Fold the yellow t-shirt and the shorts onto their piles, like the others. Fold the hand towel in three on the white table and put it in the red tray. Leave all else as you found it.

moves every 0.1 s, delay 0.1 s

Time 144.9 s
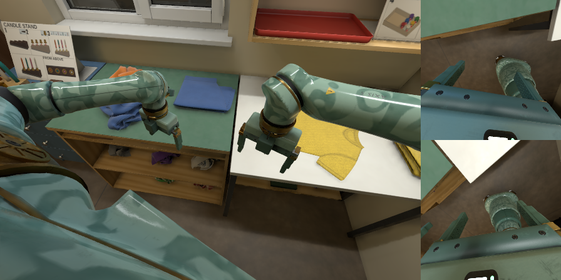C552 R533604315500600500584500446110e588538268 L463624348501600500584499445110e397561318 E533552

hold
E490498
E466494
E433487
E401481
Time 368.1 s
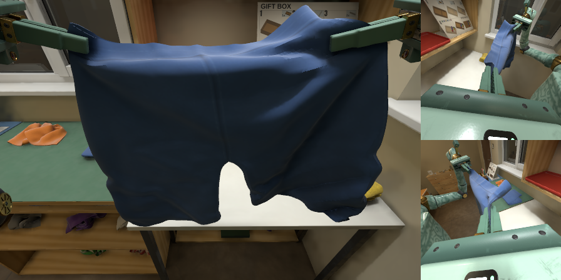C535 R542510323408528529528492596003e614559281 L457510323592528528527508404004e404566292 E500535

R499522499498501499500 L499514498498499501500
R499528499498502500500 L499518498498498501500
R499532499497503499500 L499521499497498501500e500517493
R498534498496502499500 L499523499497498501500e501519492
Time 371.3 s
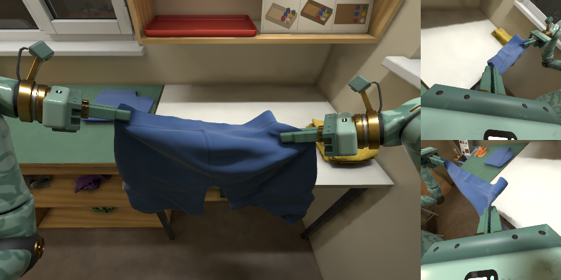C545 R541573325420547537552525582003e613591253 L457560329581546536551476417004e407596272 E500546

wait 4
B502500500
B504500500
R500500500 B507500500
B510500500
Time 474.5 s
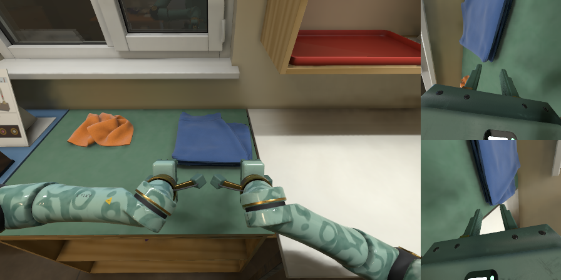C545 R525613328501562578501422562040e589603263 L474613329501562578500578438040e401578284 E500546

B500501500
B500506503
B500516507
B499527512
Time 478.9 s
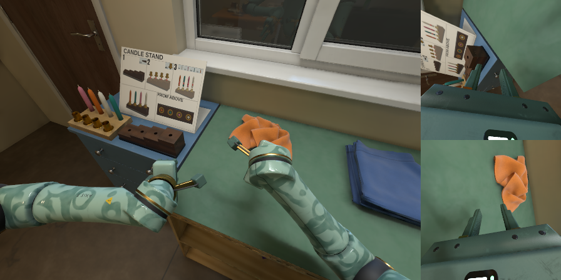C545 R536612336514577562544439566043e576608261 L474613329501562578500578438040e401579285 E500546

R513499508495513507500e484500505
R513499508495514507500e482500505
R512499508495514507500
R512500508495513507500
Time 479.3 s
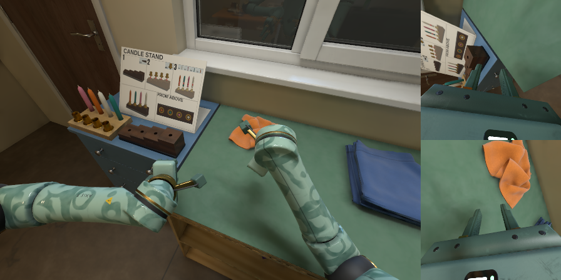C545 R542612340516583553563450559043e568609263 L474613329501562578500578438040e401579285 E500546

R512500508494513508500
R513500508494514507500
R512500508495513507500
R512500509495513507503
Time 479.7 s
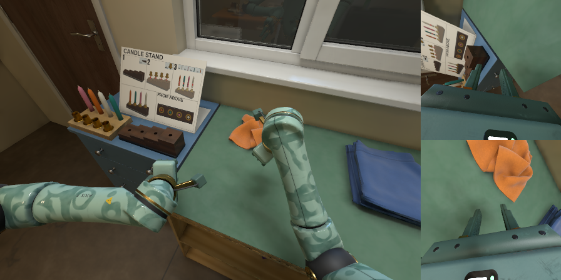C545 R547612343516589542579463549043e559607266 L474613329501562578500578438040e401579285 E500546

R512500509495513507500
R512500509495514507500
R512501508495514506500
R513501509496515505500
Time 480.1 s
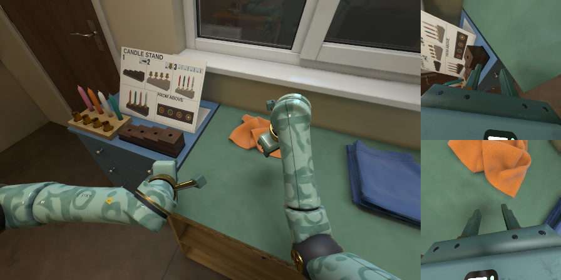C545 R553613348513594530592477533046e552603272 L474613329501562578500578438040e401579285 E500546

R513503510497515505500e500490513
R513505510497515505500e504491512
R514507509496515504500e504491512
R514508509496515504500
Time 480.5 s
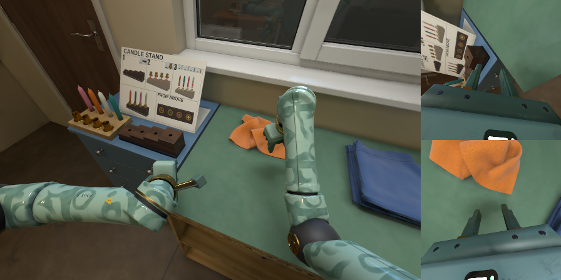C545 R558615352512597523598484515046e552600277 L474613329501562578500578438040e401579285 E500546

R513510510497515505500
R513512510497515505500
R514513510497515505500
R513513510497515505500
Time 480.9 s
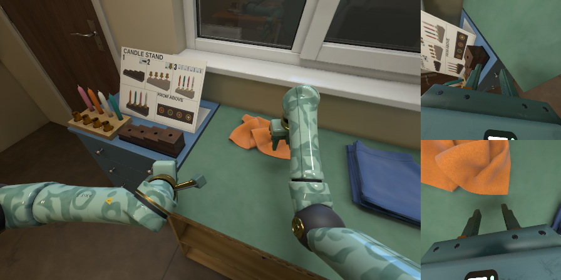C545 R563620356509598515599491493046e554596282 L474613329501562578500578438040e401579285 E500546

R514514511497515505500
R513515511497514504500
R512514509497513504500
R510511508498512504500
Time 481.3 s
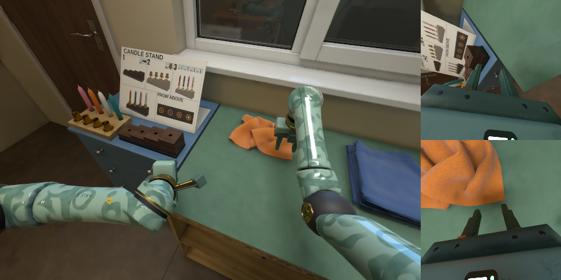C545 R569627361504600507595498470046e560590288 L474613329501562578500578438040e401579285 E500546

R508508506499509503500
R506506504499506502500
R503503502
hold
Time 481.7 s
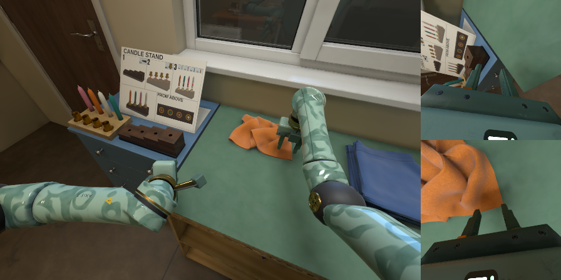C545 R572630363502600504592500461046e563587290 L474613329501562578500578438040e401579285 E500546

hold
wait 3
R499499500
hold
hold
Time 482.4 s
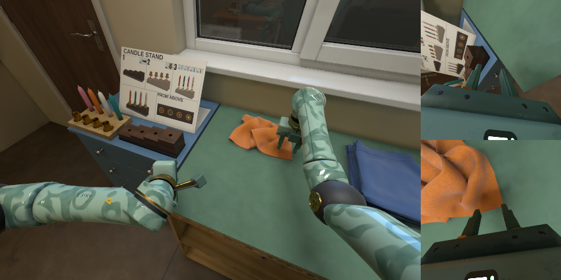C545 R572630363502600505592500461046e563587290 L474613329501562578500578438040e401579285 E500546

hold
R500500500
R500502500500499500500
R500504500
R500505501499498500500
R500505501
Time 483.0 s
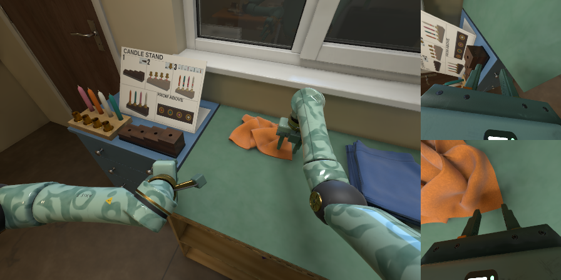C545 R572631364502600504592500462046e563587290 L474613329501562578500578438040e401579285 E500546

R501505501499498501500
R500505500499498501500
R500505501499498500500
R500505501499498500500
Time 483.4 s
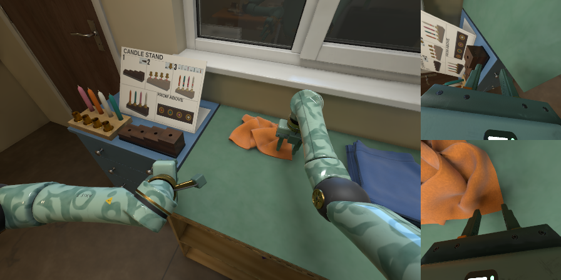C545 R572633364501600503593500464046e565585291 L474613329501562578500578438040e401579285 E500546

R501505501
R500504500500498501500
R500505500
R500505501499498500500
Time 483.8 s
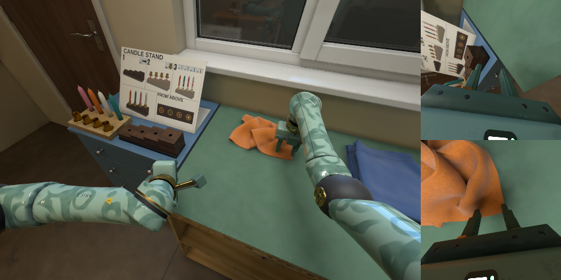C545 R572636365501600501594500467046e565584292 L474613329501562578500578438040e401579285 E500546

R500505501499498500500
R500504500
R500503500500499500500
hold
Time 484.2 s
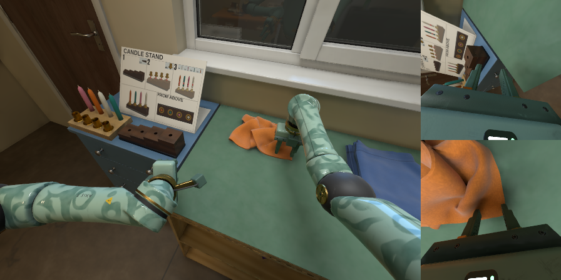C545 R572638365500600500595500469046e566583292 L474613329501562578500578438040e401579285 E500546

R500499500500500500497
R500499499500500500496
hold
R500500500500500500503
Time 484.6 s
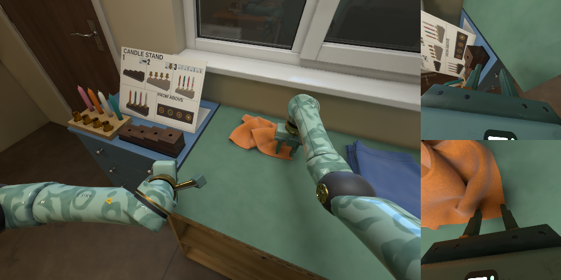C545 R572638365501600500595500470042e566583293 L474613329501562578500578438040e401579285 E500546

hold
hold
R500499499
hold
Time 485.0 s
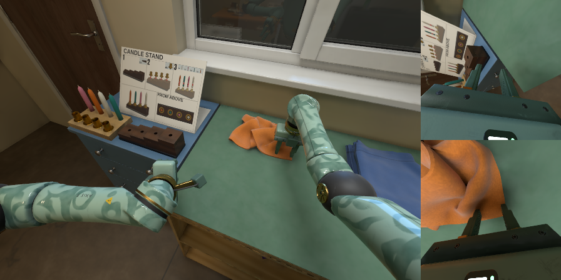C545 R572638365501600500595500470045e566582293 L474613329501562578500578438040e401579285 E500546

hold
R500500500
R500502500
R500503499
R500503499
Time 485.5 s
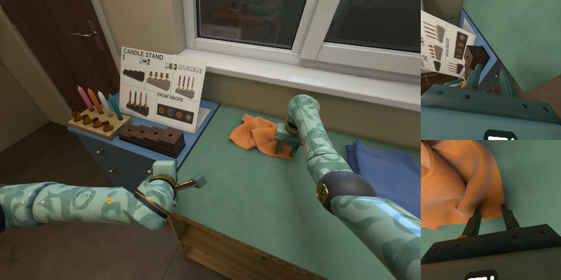C545 R572639365500600500595500470044e566582293 L474613329501562578500578438040e401579285 E500546

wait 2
R500503499
hold
R500503499500500500495
hold
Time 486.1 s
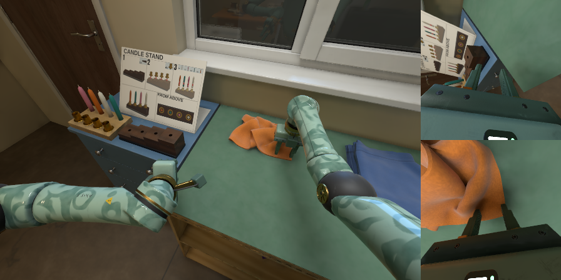C545 R572639365500600500595500470044e567583293 L474613329501562578500578438040e401579285 E500546

hold
R501502499
R501503499499500500494
hold
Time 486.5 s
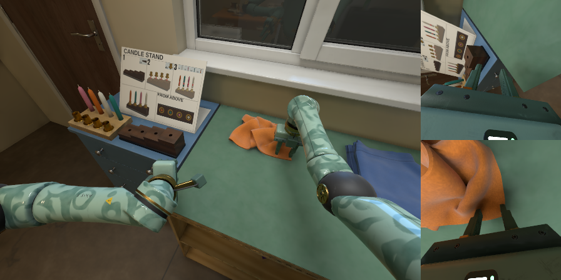C545 R572639365500600500595500470035e567583293 L474613329501562578500578438040e401579285 E500546

hold
R501502499
R501503499500500499494
R501503499
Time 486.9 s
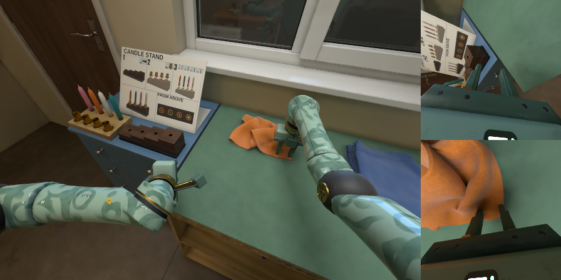C545 R572639365500600500595500470029e567582293 L474613329501562578500578438040e401579285 E500546

hold
hold
R501503499500500500494
hold
hold
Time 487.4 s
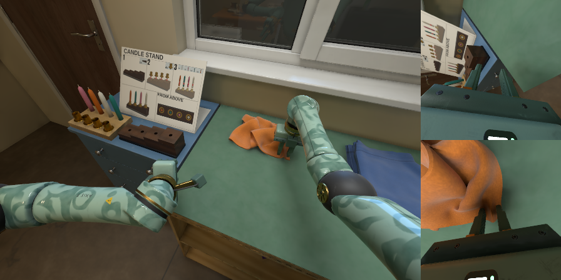C545 R572639365500600500595500470024e567582293 L474613329501562578500578438040e401579285 E500546

hold
R501502499499500499494
hold
R501503499500500500500
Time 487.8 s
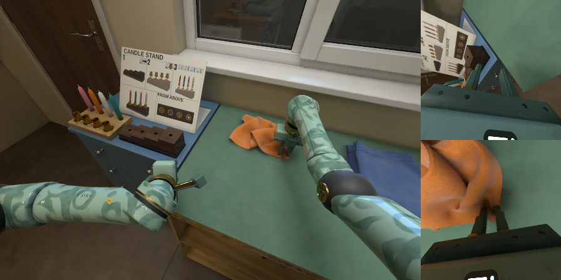C545 R572639365500600500595500470019e567582293 L474613329501562578500578438040e401579285 E500546

hold
R501503499500500500494
hold
hold
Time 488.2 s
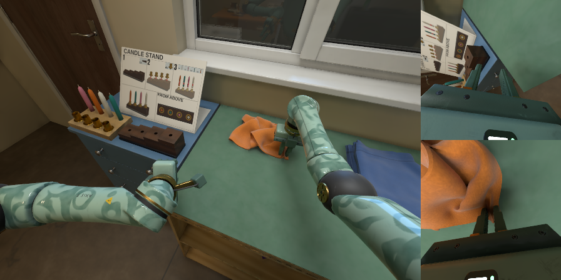C545 R572639365500600500595501470013e567582293 L474613329501562578500578438040e401579285 E500546

hold
R501503498500500499493
R501503498500500499493
hold
R501503499499500500500
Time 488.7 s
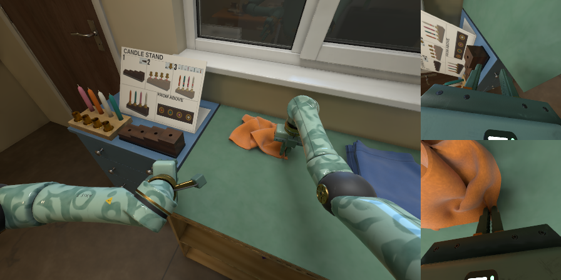C545 R572639365500600501595500470005e567583293 L474613329501562578500578438040e401579285 E500546

hold
R501503498500500500490
hold
hold
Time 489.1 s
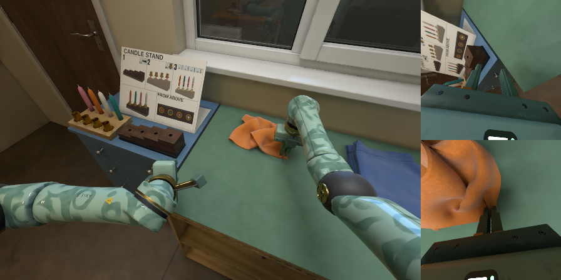C545 R572639365500600501596500470004e567582293 L474613329501562578500578438040e401579285 E500546

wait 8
R500500500
Re510497501
Re516496500
R501500499e518496500
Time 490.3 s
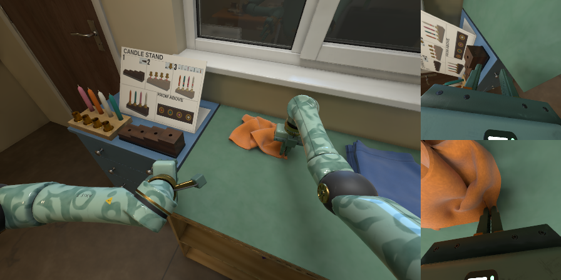C545 R572639366500600500596500470004e568582293 L474613329501562578500578438040e401579285 E500546

Re517495500
Re516495501
Re515493502
Re515492502
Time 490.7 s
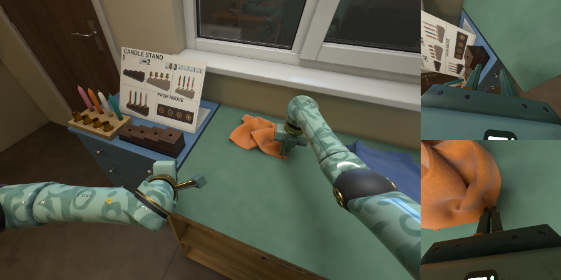C545 R572639365500600500596500471004e575580293 L474613329501562578500578438040e401579285 E500546

Re514490502
Re513489503
Re512488503
R501500500e511488504
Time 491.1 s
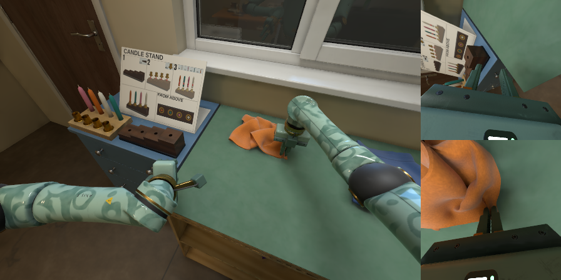C545 R572639365500600500596500471004e581576294 L474613329501562578500578438040e401579285 E500546

R501500499e510489503
R501497498501499500500
R501492498502497499500
R500484497503495499500
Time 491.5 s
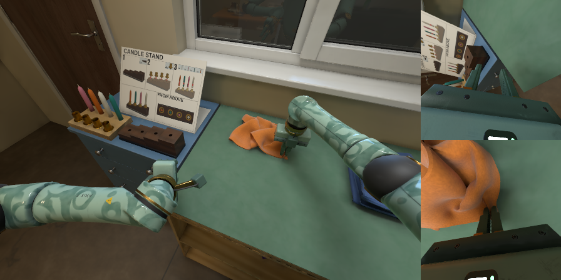C545 R572639365500600501596500471004e586572294 L474613329501562578500578438040e401579284 E500546

R499476496504493499500
R500471495506492499500
R500468495506491499500
R500468494506490498500
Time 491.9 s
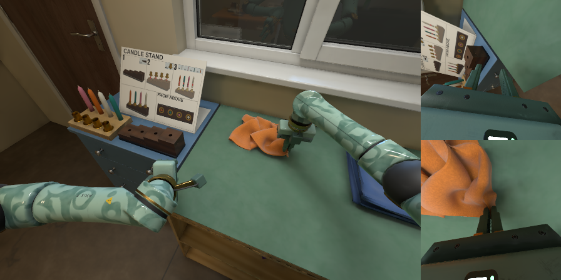C545 R572630364502600508598500480004e594572290 L474613329501562578500578438040e401579285 E500546

R499469494506489497500
R499470493506487496500
R500470493506486495500
R500470493507486495500
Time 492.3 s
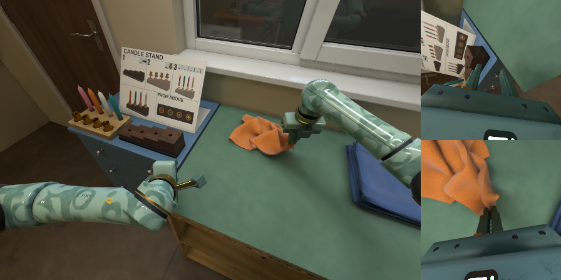C545 R572616361504598518600497496004e602569287 L474613329501562578500578438040e401579285 E500546

R500470492507486494500
R500471492507486494500
R500471491507486494500
R499472491507487495500
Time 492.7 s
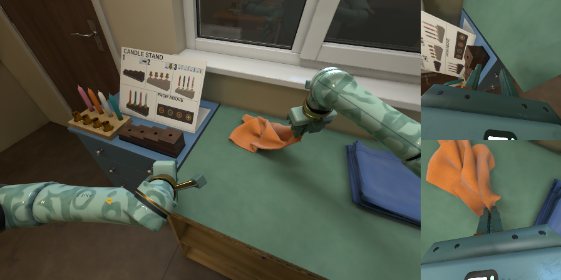C545 R572604358507595530598488515004e609565283 L474613329501562578500578438040e401579285 E500546

R499472491506487495500
R499471491506486494500
R498471491507486494500
R498472491507486494500
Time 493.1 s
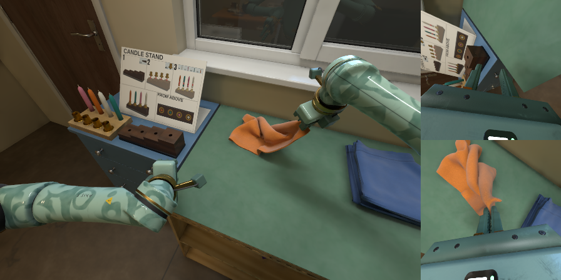C545 R572592354508591541592478533004e614562280 L474613329501562578500578438040e401579285 E500546

R498472492507486494500
R498472492506487493500
R498472492506488491500
R498472492505489490500
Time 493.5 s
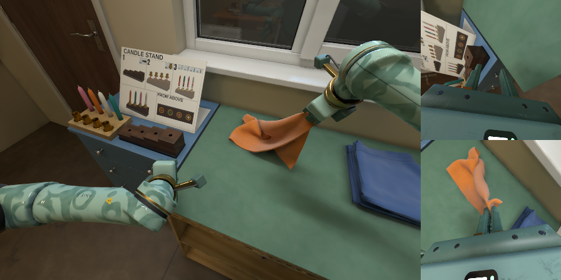C545 R571580351507586551581465547004e618558277 L474613329501562578500578438040e401579285 E500546

R498472491505489489500
R498473491505489489500
R498473491505489489500
R497472492505489489500
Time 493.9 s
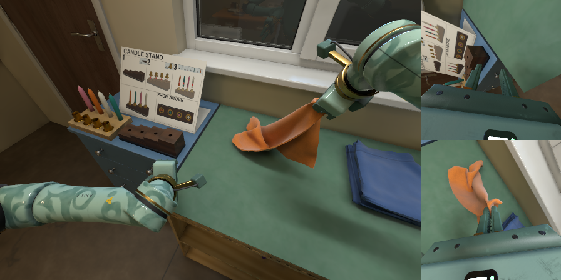C545 R570567347511579560564448557004e620551277 L474613329501562578500578438040e401579285 E500546

R497472492505489489500
R497472492505488489500
R497472491505489489500
R497473491506489489500
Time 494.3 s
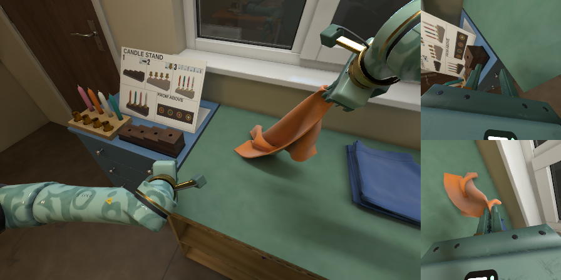C545 R569557344512573567547436561004e621548277 L474613329501562578500578438040e401579285 E500546

R496473492506489489500
R496473492505489489500
R496474492505489490500
R497476492505490491500
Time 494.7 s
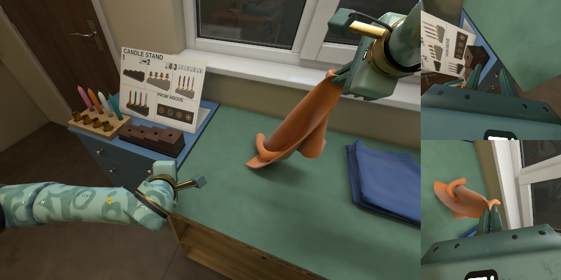C545 R567545340512566574526426562004e621543277 L474613329501562578500578438040e401579285 E500546

R497479493504492492500
R497485495503494494500
R497490497502495496500
R499495498
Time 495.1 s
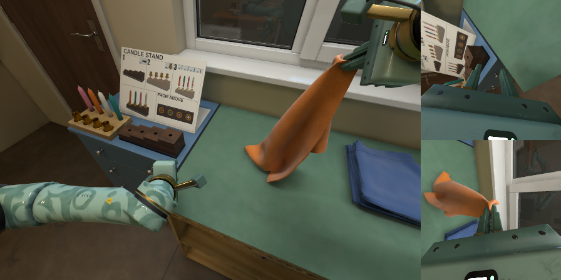C545 R566536337509560580508420559004e621539277 L474613329501562578500578438040e401579285 E500546

R500498499501499499500
hold
hold
hold
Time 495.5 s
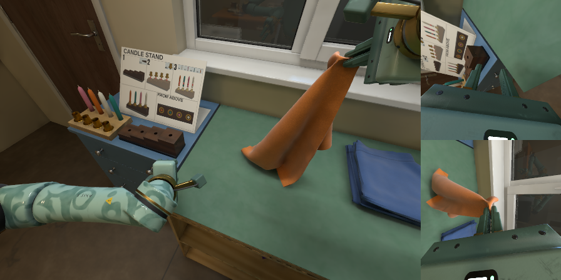C545 R566536337509559580506419559004e621539277 L474613329501562578500578438040e401579285 E500546

hold
hold
hold
hold
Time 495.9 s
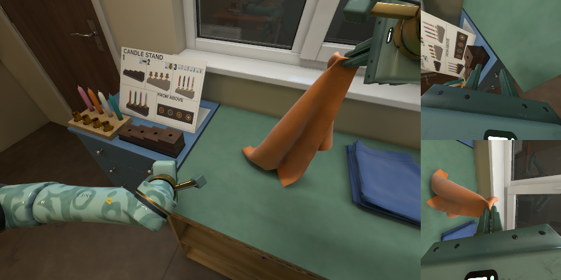C545 R566536337509559580506419559004e621539277 L474613329501562578500578438040e401579285 E500546

hold
hold
hold
hold
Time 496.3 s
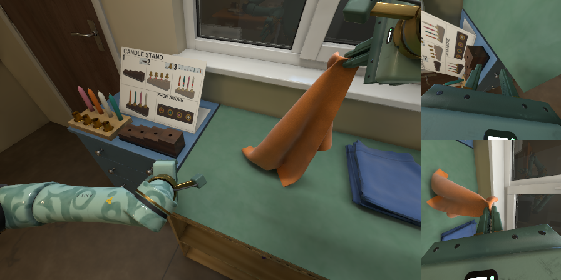C545 R566536337509559580506419559004e621539277 L474613329501562578500578438040e401579285 E500546

hold
hold
hold
hold
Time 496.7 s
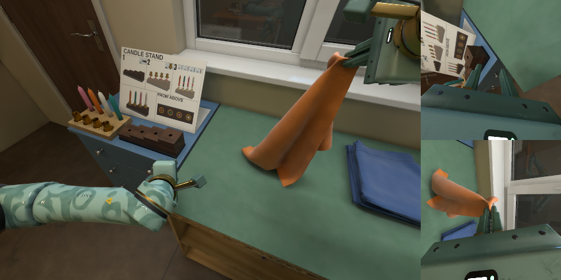C545 R566536337509559580506419559004e621539277 L474613329501562578500578438040e401579285 E500546

hold
hold
hold
R500496499 L500496499e500505494
R500489498e503482494 L500489499e501509484
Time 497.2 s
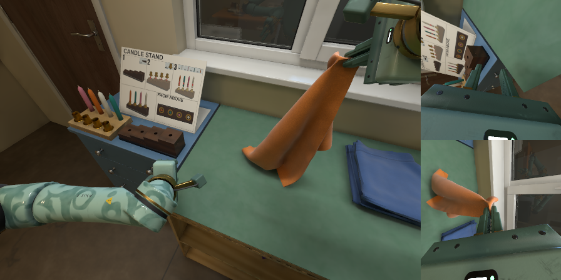C545 R566536337509559580506419559004e621539277 L474613329501562578500578438040e401579285 E500546

R500480497e504470489 L500482499e503506478
R500473497e503465489 L500475499501500500500e505501476
R500470498501500500500e501466491 L499471499e506499477
R500475499e500471493 L499475499e506495481
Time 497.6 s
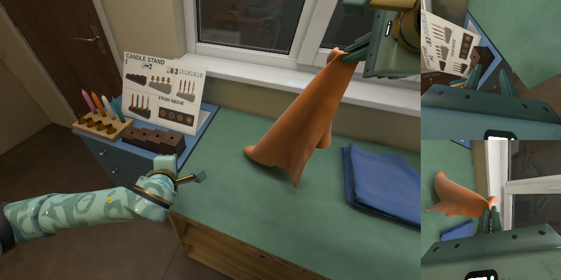C545 R566533340509559580506419558004e622534276 L474610333501562578500578438040e403589278 E500546

R500480500e500477493 L500480499e505491485
R500480500e500478494 L500481499e506490486
R500479500e500477495 L500480499500500500500e506491485
R499479500e499477495 L500480500e508492484
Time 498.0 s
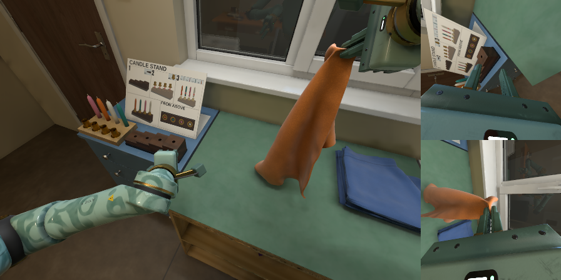C545 R566533343509559580507419558004e622534277 L474611335501562578500578438040e405594276 E500546

R500481500e500478495 L500482500e509493483
R500486500e500481495 L500487499500500500500e509494481
Re501488496 Le509501482
R500499500 L500498499500500500500
